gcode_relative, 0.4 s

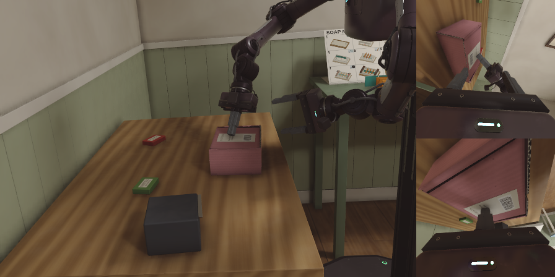R 485 -2 95, 27 51 -82, -89 46 0, 0. L 342 86 160, 86 -46 -22, 25 -1 97, 80. Base. Camera 471 1202 483, 7 -95 -32, -100 -5 -7

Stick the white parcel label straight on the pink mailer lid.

T1 G91 G1 X-21.3 Y1.6 Z13.5 A0.0 B0.0 C0.0 S0.1
T2 G91 G1 X0.6 Y0.2 Z-0.3 A-0.1 B0.1 C0.0 S80.3
